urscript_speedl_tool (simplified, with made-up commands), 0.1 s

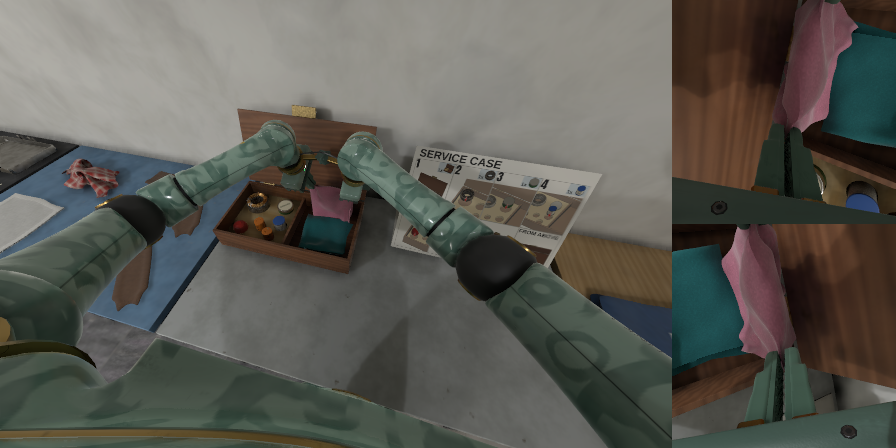R 39 454 479, -4 88 46, 22 -45 87, 4. L -74 455 511, 24 89 39, -23 45 -86, 3. Base. Head 14 52. Camera 609, 0 78 62, 100 0 0

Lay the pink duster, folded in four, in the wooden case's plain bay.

right: speedl(in_tool([-0.003, -0.154, 0.029, 0.12, 0.00, 0.02]), a=5)
right: rq_move(240)
left: speedl(in_tool([-0.002, 0.152, 0.027, -0.13, 0.00, 0.00]), a=5)
left: rq_move(243)
set_base([0.000, 0.000, 0.00])
set_head([0.00, 0.00])
